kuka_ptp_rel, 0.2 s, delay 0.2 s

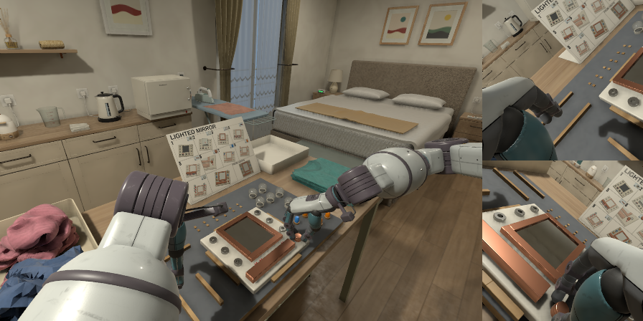R joints 81 54 -78 136 29 -76 67, 555 -99 59, 5 1 -100, 96 27 5, 12, tips 21 41 153, 34 74 154, 9 74 155. L joints 61 61 -32 123 58 -77 27, 647 278 171, 0 0 -100, -94 34 0, 119, tips 21 12 152, 30 -128 154, 6 -128 154. Torso joints 476. Base. Camera 259 440 599, 65 -62 -44, -68 -73 2

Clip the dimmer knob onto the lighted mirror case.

R: PTP_REL {A1 0.07, A2 -0.02, A3 0.08, A4 -0.07, A5 0.20, A6 -0.01, A7 -0.09}
R: GRIP(16.0)
R: SET_thumb({thumb_x 0.1, thumb_y -1.5, thumb_z 0.1})
R: SET_index({index_x -0.4, index_y 1.0, index_z 0.1})
R: SET_middle({middle_x -0.1, middle_y 1.0, middle_z -0.4})
L: PTP_REL {A1 -0.01, A2 -0.06, A3 -0.06, A4 -0.10, A5 -0.03, A6 0.02, A7 -0.05}
L: GRIP(118.8)
